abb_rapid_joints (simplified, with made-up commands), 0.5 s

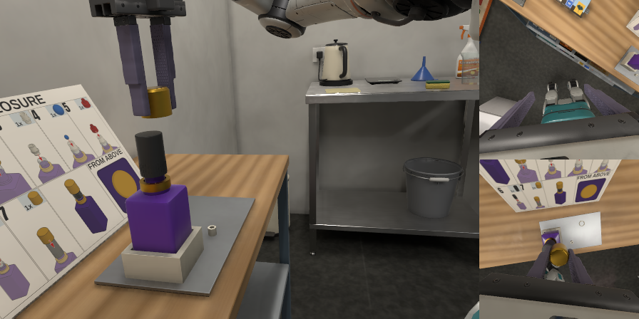R joints -64 81 90 113 -83 115 73, 289 -497 252, 0 0 -100, -84 -54 0, 43. L joints 122 15 -77 100 -54 103 -87, 305 13 383, 0 0 -100, 0 -100 0, 128. Torso joints 390. Base. Camera 407 30 326, -40 -86 -30, -90 44 -6
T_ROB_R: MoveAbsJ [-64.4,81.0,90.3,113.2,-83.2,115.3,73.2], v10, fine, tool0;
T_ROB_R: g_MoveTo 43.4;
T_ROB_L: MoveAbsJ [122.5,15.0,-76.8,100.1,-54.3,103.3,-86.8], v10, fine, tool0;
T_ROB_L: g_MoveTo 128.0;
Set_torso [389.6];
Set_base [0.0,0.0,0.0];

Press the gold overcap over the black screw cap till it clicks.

T_ROB_R: MoveAbsJ [-62.6,84.3,84.8,114.9,-82.7,111.2,78.2], v80, fine, tool0;
T_ROB_R: g_MoveTo 33.6;
T_ROB_L: MoveAbsJ [122.7,15.0,-76.7,99.7,-54.1,103.6,-86.9], v10, fine, tool0;
Set_torso [386.7];
Set_base [-0.2,0.0,0.0];
